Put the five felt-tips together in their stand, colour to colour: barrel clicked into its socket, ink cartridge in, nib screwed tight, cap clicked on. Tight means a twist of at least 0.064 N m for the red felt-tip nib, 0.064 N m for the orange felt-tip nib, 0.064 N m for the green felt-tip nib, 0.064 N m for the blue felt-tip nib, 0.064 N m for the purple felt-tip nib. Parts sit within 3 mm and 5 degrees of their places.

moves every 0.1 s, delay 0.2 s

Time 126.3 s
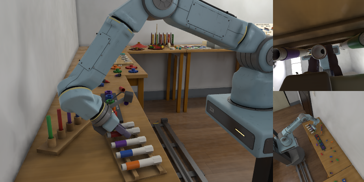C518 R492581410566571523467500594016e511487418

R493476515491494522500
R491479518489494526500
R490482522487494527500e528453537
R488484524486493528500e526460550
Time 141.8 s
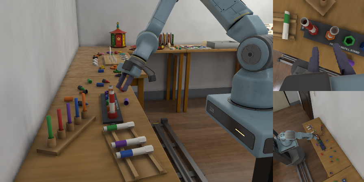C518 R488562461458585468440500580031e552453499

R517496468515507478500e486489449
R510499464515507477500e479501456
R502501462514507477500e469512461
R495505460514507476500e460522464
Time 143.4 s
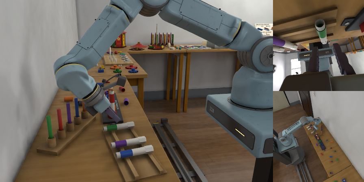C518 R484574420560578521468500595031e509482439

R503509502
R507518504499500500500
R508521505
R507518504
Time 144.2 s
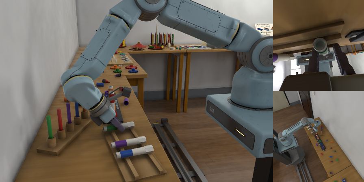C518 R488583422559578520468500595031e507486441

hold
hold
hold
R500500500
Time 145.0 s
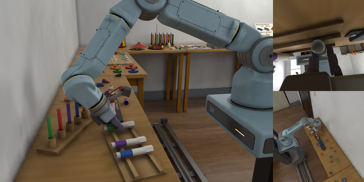C518 R488582422559578520467500594016e507486441

R514472517494497514500
R515476523492496519500
R514478527491495521500
R512481529491495521500
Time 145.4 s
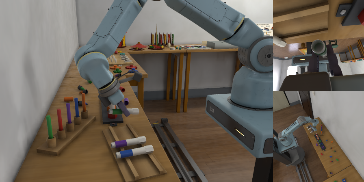C518 R492571428545588517463501593016e515470448

R508483532490495521500
R504484536489494522500
R499485537488494522500
R495486537488495522500
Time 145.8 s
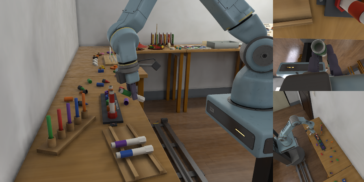C518 R497563441513599506456500590016e533450460

R490489535488495520500e531491535
R486492532488495519500e524499538
R483494528489495518500e519507545
R479496529488495518500e517518557
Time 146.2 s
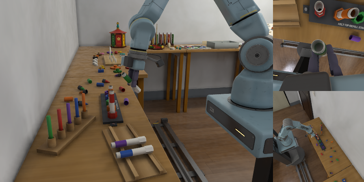C518 R494557458479597486448501585016e552443479

R475498528487495519500e517530567
R473501525486495519500e516542571
R473505521487496518500
R473508518487496516500
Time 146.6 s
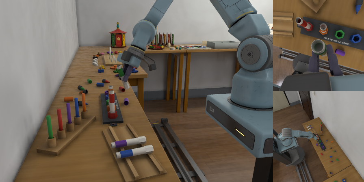C518 R485556469458585470442500581016e558450498

R475514514488496514500
R478523511491497511500
R484525505494499507500
R493520501
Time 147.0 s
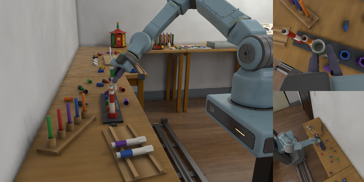C518 R475561476442567453437500578016e563474525

R499512500499500501500
R500505499
hold
hold
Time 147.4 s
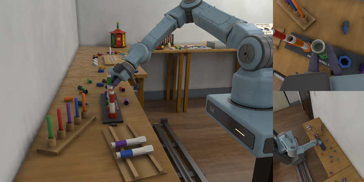C518 R472568477440562450436500577016e562489533

hold
R500502499500499500500
R501504499501498500500
R501505499
R500505499
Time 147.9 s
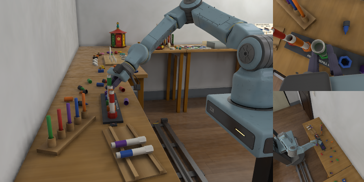C518 R472569477440563450436500577016e561490533

R500506499
R500506500
R500506500
R500507500
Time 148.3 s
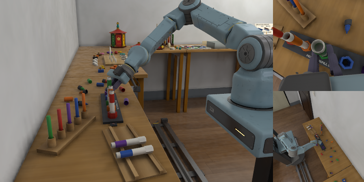C518 R472571477441563450435500576017e560491533

R500506500
R500508500
R500509500
R500507500
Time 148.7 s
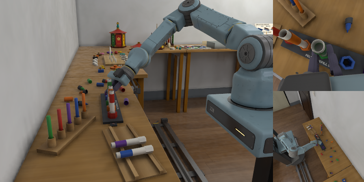C518 R472573477441563450435499576016e560493533

R500509500
R499511500
R499512500
R499513500
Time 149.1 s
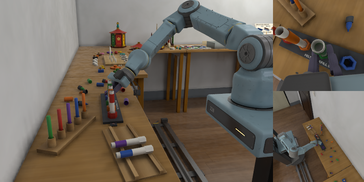C518 R472574477440562450435499576016e560495534

hold
hold
R500506500
R500502500500500499514
hold
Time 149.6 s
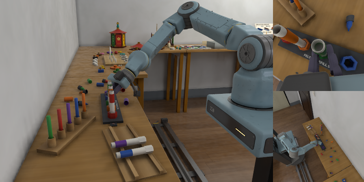C518 R472575477440562450435499576016e560496534

R499501500
hold
R500499501
R505495503
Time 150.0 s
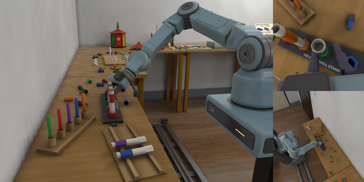C518 R472576476441562449435500576031e560496534

R510490505
R514483506501500498500
R516478506503501496500
R519478499506502492500
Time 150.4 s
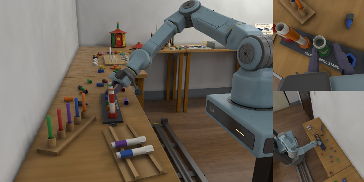C518 R474573478441563450435499576031e562494535

R520481492510503488500
R520484486512504486500
R521488481513504484500
R521490478513504482500e480445428
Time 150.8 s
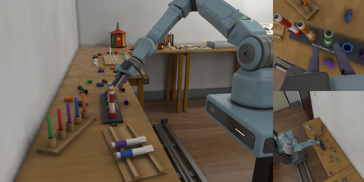C518 R482564478447573457437500578031e564473525

R519492475513505481500e482457429
R519493474514505481500e483467432
R517494472514505481500e485477441
R517495469514505478500e483487449
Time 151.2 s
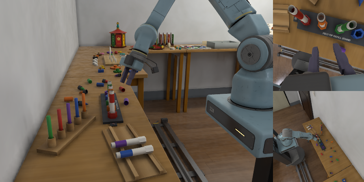C518 R491560469466591476443501582031e556449495

R517496466515506477500e480495455
R517496461516506475500
R516497458515507473500
R513498457514507472500
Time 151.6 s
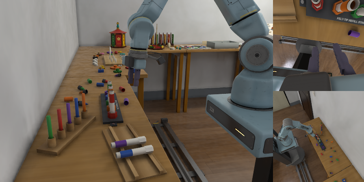C518 R499557455495600497450500587031e549442473

R511499457514506471500
R510500456513506471500
R508501454512506472500
R505502453509505477500
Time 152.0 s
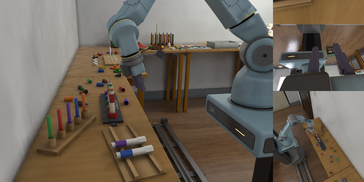C518 R505555437536592516459500591031e534449456

R502504451505504485500e474532471
R499506450502502493500e481527472
R495509446e486525468
R490514443500500499500e486529464
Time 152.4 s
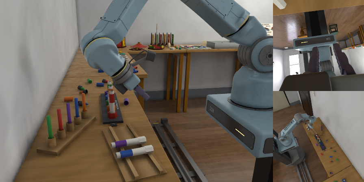C518 R506556414566572523467500594031e518466439

R486518447e486534465
R484525455
R485531466
R489530480
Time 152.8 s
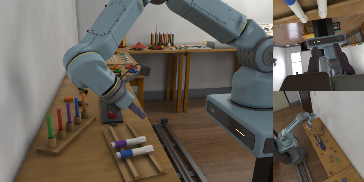C518 R502561393567570524467500594031e514476427

R494524491
R497514498
hold
hold
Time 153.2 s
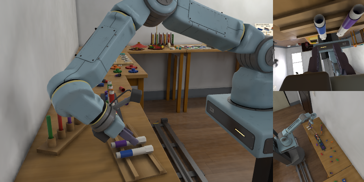C518 R497573383567570524467500594031e510490418

hold
hold
R504509503
R508518505
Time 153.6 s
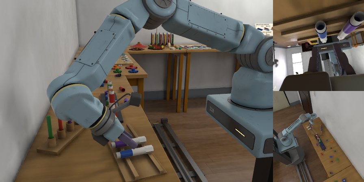C518 R497574383567571523467500594031e509491418

R509520505
R507517505
R504511504
R502506502500500500469
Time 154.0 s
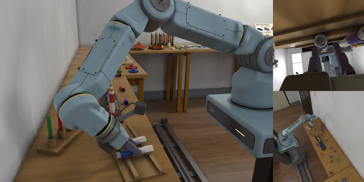C518 R500581385567571523467500594031e508492418

R501502500
hold
hold
hold
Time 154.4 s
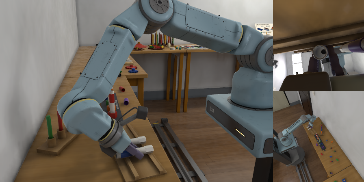C518 R501584386567571523467500594017e508494419

hold
R500498500
R500493500
R501486502
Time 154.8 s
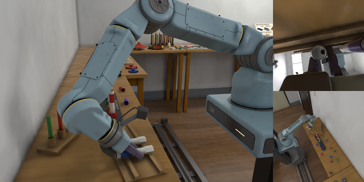C518 R501584386567571523467500594016e508494419

R505476511499499503500
R509470521498498506500e511460523
R511471533496498511500
R509477542494496515500
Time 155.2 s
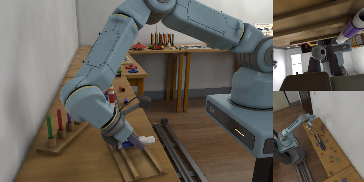C518 R502576389564573523466500594016e510487421

R507480547492495518500
R504484549492495519500
R500486551492496519500
R497487552491496519500
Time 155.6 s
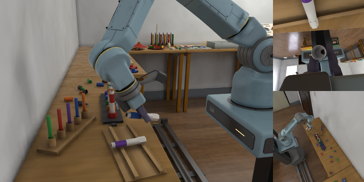C518 R506566410541589518460500592016e523460441

R493488552491495519500
R490489553490495519500e536474540
R487491552490495519500e533481542
R485492553490495519500e531486541
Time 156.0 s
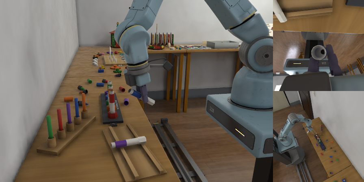C518 R505561430516598508455500589016e535448453

R483493550489495518500e527491539
R482494546489496517500e523497538
R480495542490496516500e519503540
R479496543490496516500e517510548
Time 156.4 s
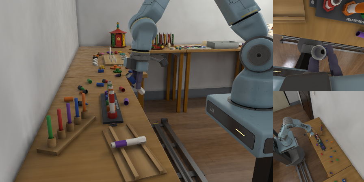C518 R499557452489599492448501586016e549442471

R476498542489496516500e516519557
R472500544488495517500e518531568
R469502545487495518500e519543573
R465505544486496518500e517555573
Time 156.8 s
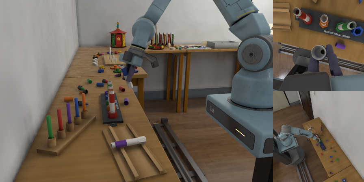C518 R489556471466591476443500582016e556446492

R463511540487496516500e511563564
R467520530491497512500e501560547
R475526519494498507500e494550530
R487523508
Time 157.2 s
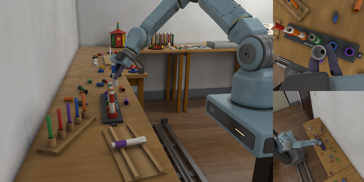C518 R474560489448575458437500578016e563468521

R495518502
R499509499
R500503498500500500500
R501501499
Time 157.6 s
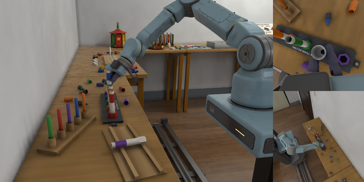C518 R469568493446571455436500577016e561483529

hold
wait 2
R500501499
R499503498500499500500
R499505498
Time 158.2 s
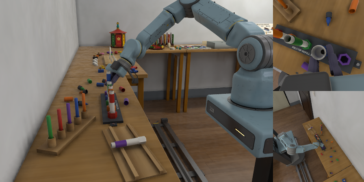C518 R470569492446571455436500577016e560484529

R500506500
R501506500
R500506500
R500506500
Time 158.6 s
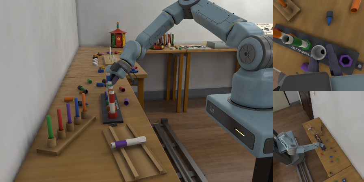C518 R469571492446571455436500577016e560485530

R500506500
R500506500
R500507500
R500507500
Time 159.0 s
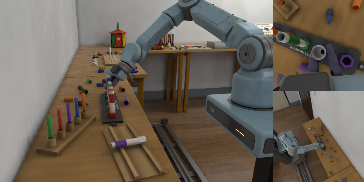C518 R469573492446571455436500577016e559487531

R500507500
R500508500
R500510500
R500511500
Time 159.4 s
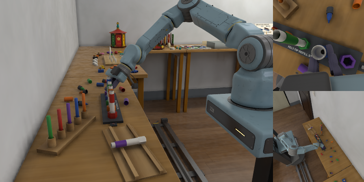C518 R469575492446571455436500577016e559488531

R500510500
hold
hold
R500505500
